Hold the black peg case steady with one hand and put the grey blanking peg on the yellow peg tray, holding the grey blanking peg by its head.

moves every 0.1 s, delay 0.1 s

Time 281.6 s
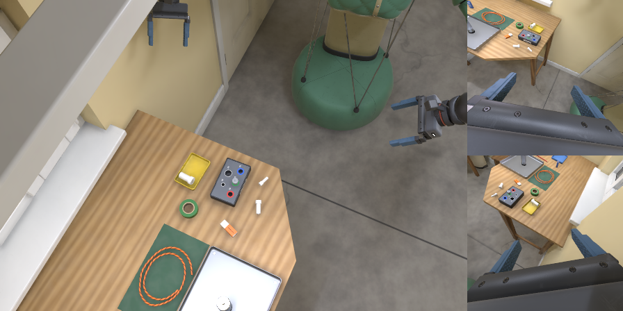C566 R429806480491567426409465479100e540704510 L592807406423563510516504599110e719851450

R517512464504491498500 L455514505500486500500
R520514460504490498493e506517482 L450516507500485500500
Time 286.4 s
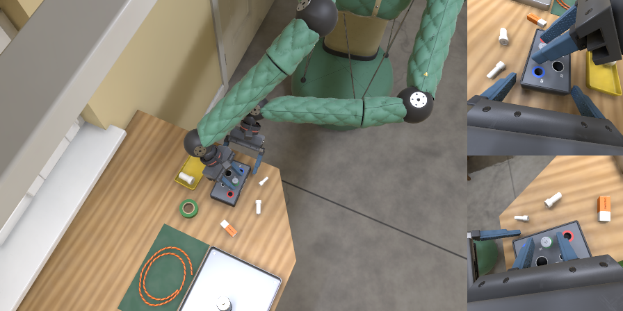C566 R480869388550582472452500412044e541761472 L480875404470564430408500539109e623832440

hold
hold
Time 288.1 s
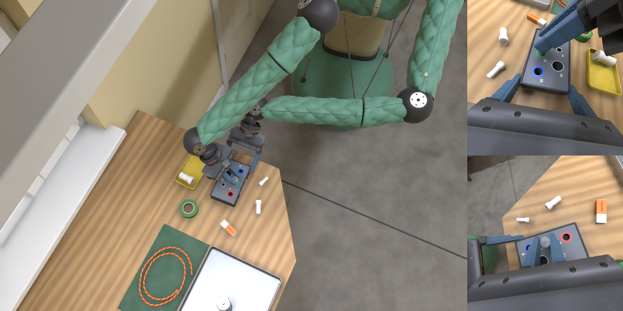C566 R480864388550582472452500412018e542758473 L480875404470564430408500539090e623832440

R502478501
R502479501e493500500
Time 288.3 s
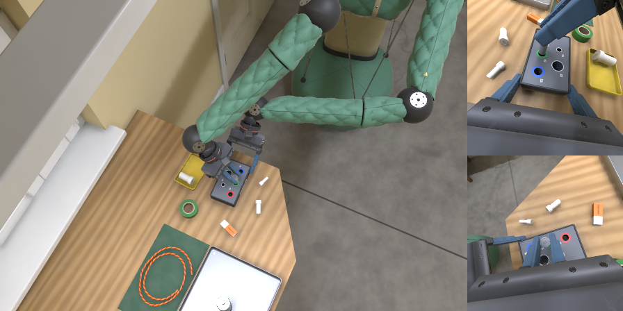C566 R480859388550582472452500412018e543756474 L480875404470564430408500540090e623832440

R496480503500501500500e489499501
R486480508500503500500e486500501
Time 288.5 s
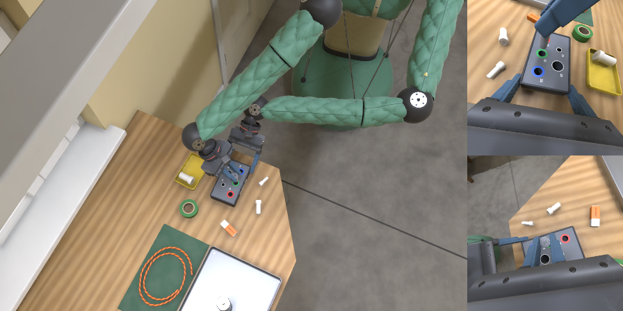C566 R480856388550582472452500412018e543755474 L480875404470564430408500540090e623832440

R475486515500508500500e483501501
R465493519500514500500e481502501
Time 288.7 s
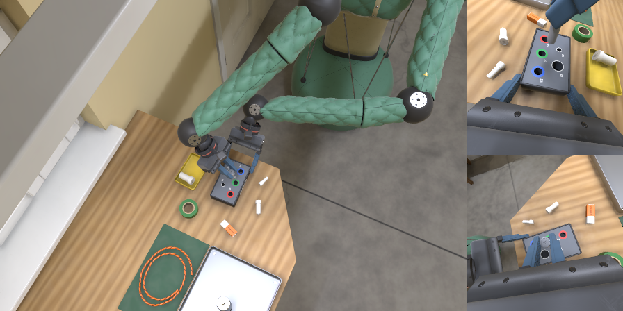C566 R474852391549582470447500415018e541752476 L480875404470564430408500539090e623832440

R460498521500517500500e479503501
R460500521500518501500e479504500
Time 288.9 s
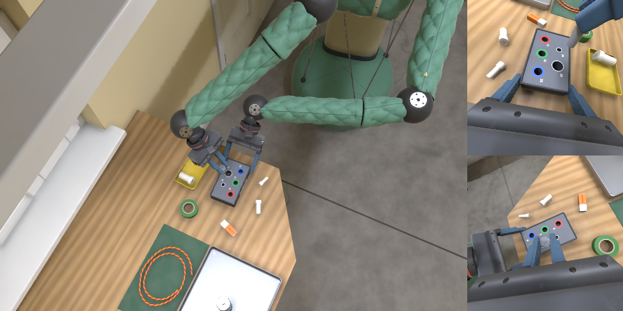C566 R465852395545582464437500422018e538750477 L480875404470564430408500539090e623833440

R460503521500518501500e479507499
R460504521500519501500e479508499
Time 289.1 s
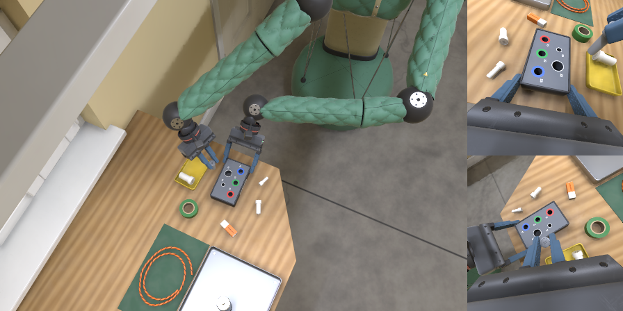C566 R459853398541582460430500429018e537749477 L480875404470564430408500539090e623832440

R466512518500517500500
R474521514500513500500
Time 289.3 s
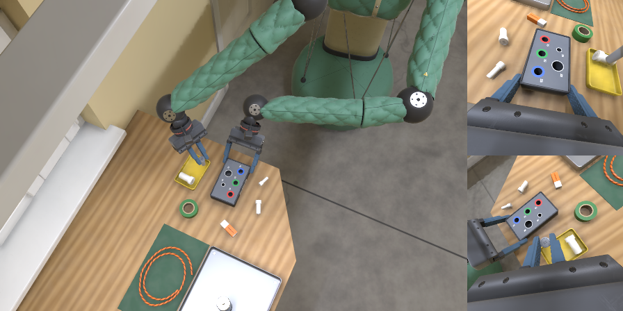C566 R451854402535582455421500439018e534749478 L480875404470564430408500540090e623832440

R484527509500509501500
R494524504e497534487
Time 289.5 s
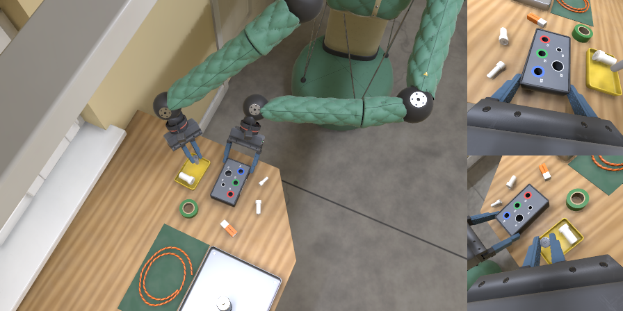C566 R445860405531582452416500446018e531750477 L480875404470564430408500539090e623833440

R500515501e502533487
R502507501500500500500e499525491
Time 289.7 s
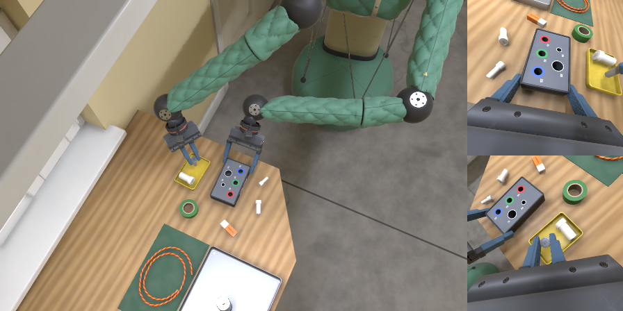C566 R444866405530582451415500448018e532757475 L480875404470564430408500540090e623833440

R501499501e494513496
hold
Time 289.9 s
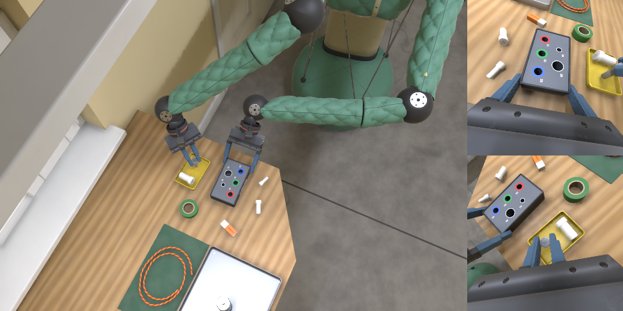C566 R444866405530582451415500448018e532758474 L480875404470564430408500540090e623832440

hold
hold
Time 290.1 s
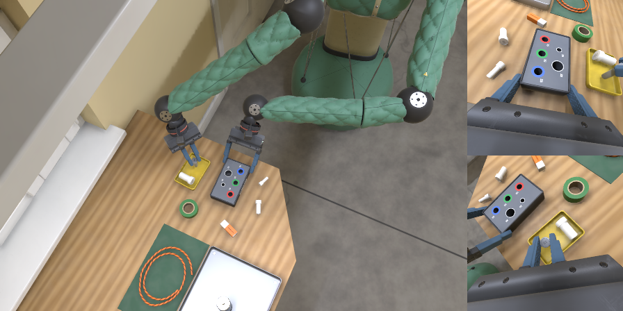C566 R444866405530582451415500448018e532758474 L480875404470564430408500539090e623832440

hold
R502500501
R501501501
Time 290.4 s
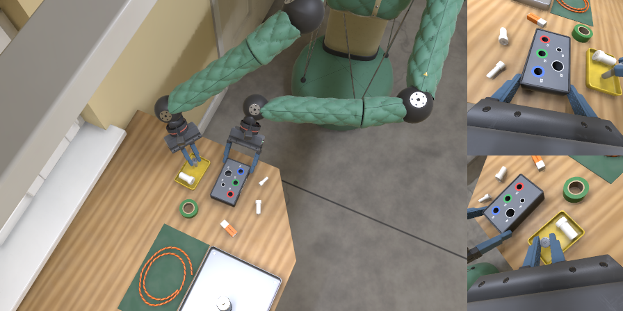C566 R444866405530582451415500448018e532758474 L480875404470564430408500540090e623832440

R501502501
R501502500
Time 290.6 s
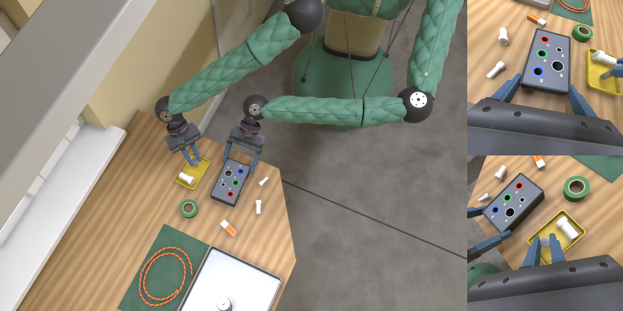C566 R444867405530582451415500448018e532759474 L480875404470564430408500540090e623832440

R502502500
R501502501
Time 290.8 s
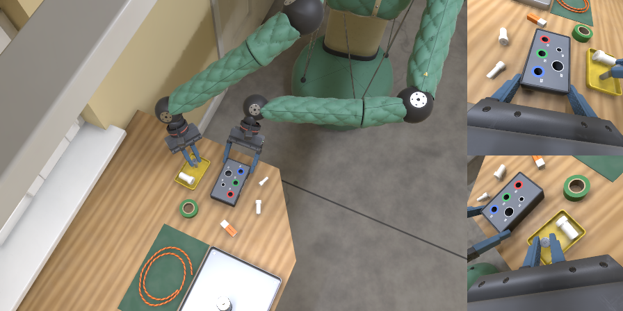C566 R445868405530582451415500448018e532759474 L480875404470564430408500540090e623832440

R501502501
R501502501
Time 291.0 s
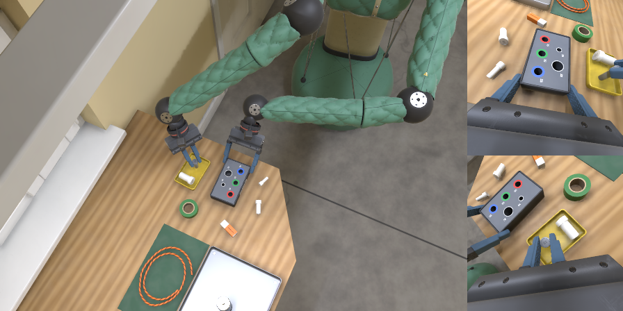C566 R444869405530582451415500448018e532760474 L480875404470564430408500540090e623832440

R501498501
hold
hold
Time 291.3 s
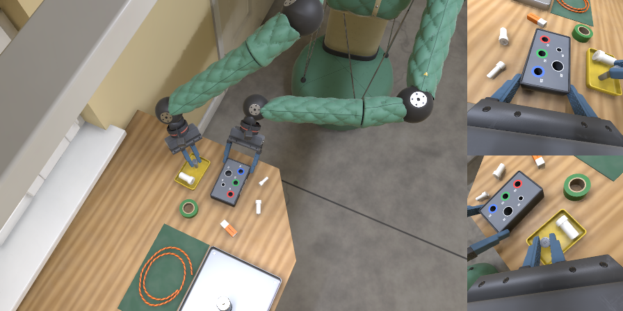C566 R444869405530582451415500448018e532760474 L480875404470564430408500539090e623832440

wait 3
R502498501500500500525 L501498501500500500520
hold
R501498500
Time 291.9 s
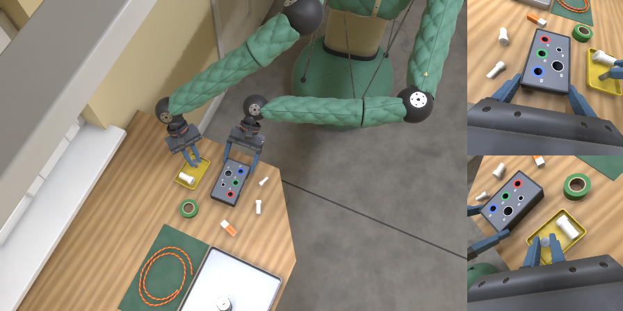C566 R444869405530582451415500448018e532760474 L480875404470564430408500540090e623832440

hold
hold
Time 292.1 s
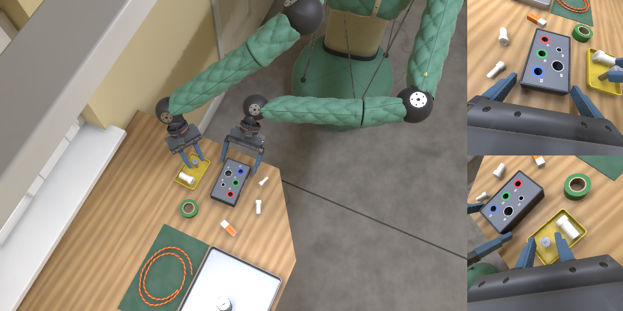C566 R444869405530582451415500448043e532760474 L480875404470564430408500539110e623832440

hold
R501495501 L502497502
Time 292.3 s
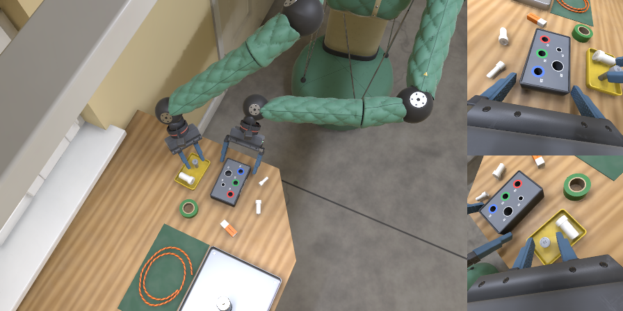C566 R444869405530582451415500448043e532760474 L480875404470564430408500539110e623832440

R501487502 L505493508
R500477504 L508488516
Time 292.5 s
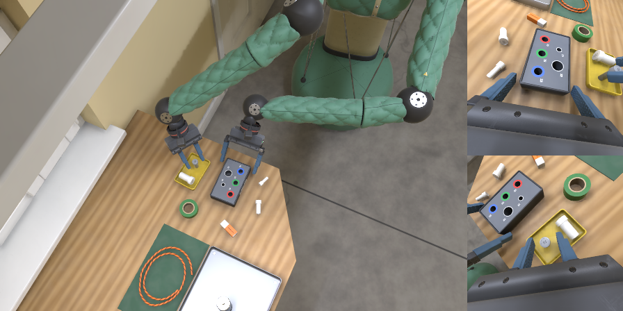C566 R444868405530582451415500448043e532759474 L480875404470564430408500539110e623832440

R499467505 L511483523
R499461505e498488505 L513481528
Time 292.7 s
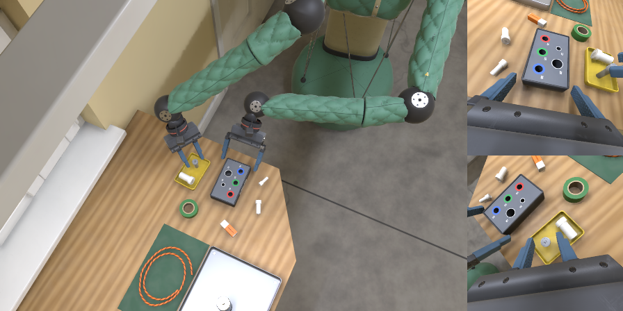C566 R444864406530582451415500448043e533758474 L481873407470564430408500540110e624832440

R499459505e497487506 L514480529
R498459505e497489505 L513481529
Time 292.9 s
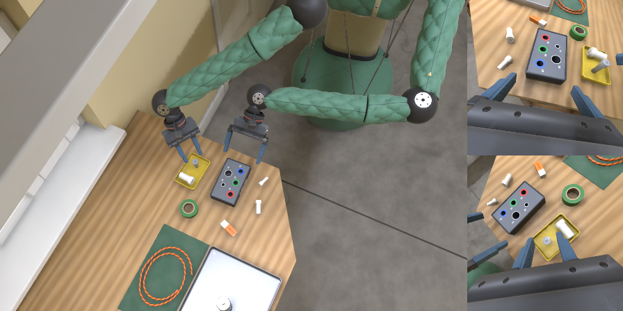C566 R444857407530582451415500448043e534753476 L484870413470564430408500540110e626831439

R498465505e498494503 L511483525
R499474503e496498501 L508487518
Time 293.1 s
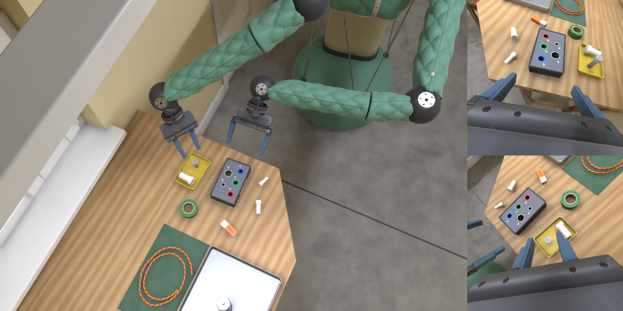C566 R443847408530582451415500448043e535747478 L487865420469564430408500540110e628829438

R501487502e495503499 L505493509
hold
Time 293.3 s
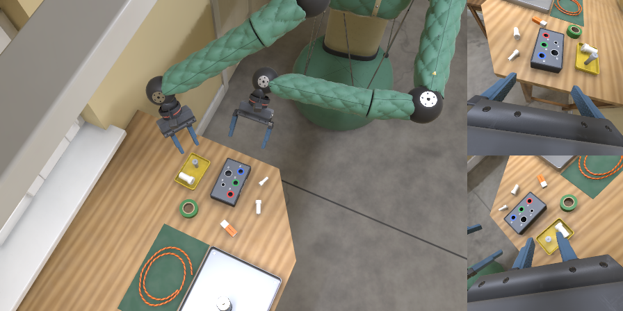C566 R443842409530582451415500448043e536746479 L488863423469564430408500540110e628828438

hold
hold
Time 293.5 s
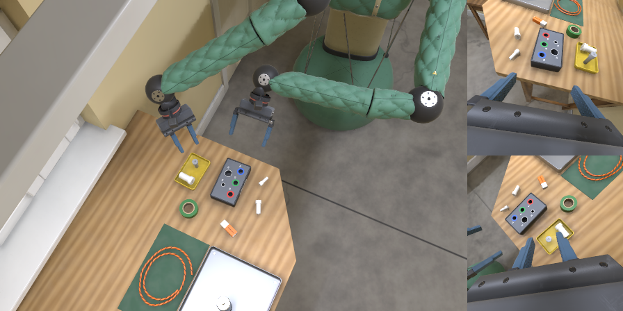C566 R443842409530582451415500448043e536746479 L488863423470564430408500540110e628828438

hold
hold
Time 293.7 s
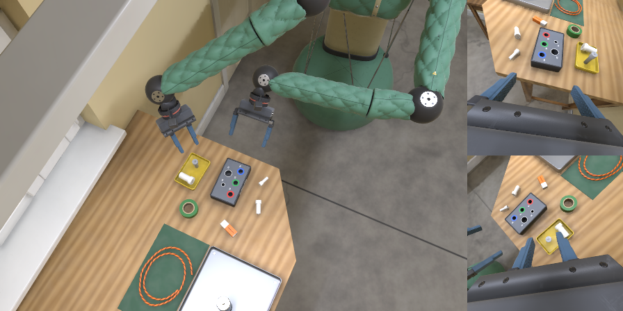C566 R443842408530582451415500448043e536746479 L488863423470564430408500540110e628828438

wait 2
R501498500
hold
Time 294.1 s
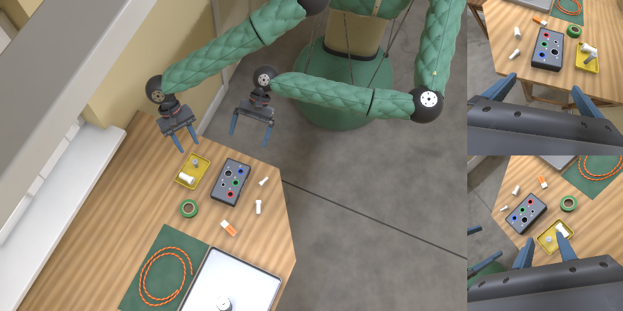C566 R443842408530582451415500448043e536746479 L488863423470564430408500540110e628828438

hold
hold
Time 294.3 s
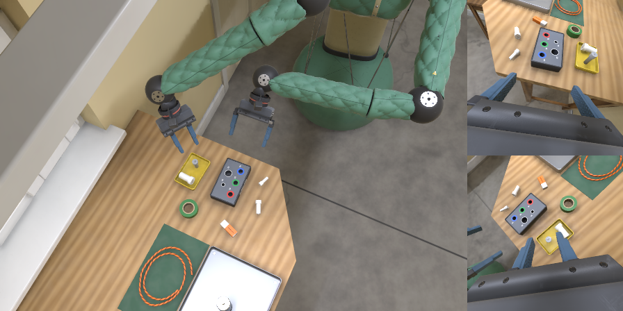C566 R443842408530582451415500448043e536746479 L488863423470564430408500540110e628828438

hold
hold
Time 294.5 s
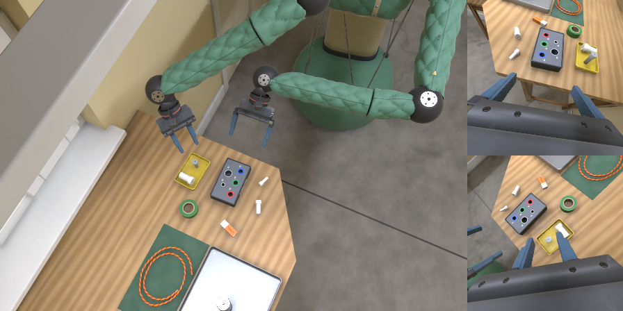C566 R443842408530582451415500448043e536746479 L488863423470564430408500540110e628828438

hold
hold
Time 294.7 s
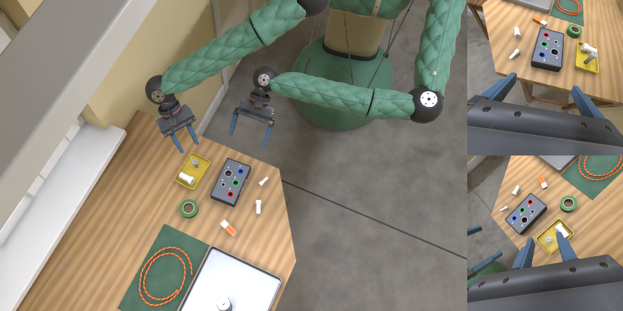C566 R443842408530582451415500448043e536746479 L488863423470564430408500540110e628828438

done
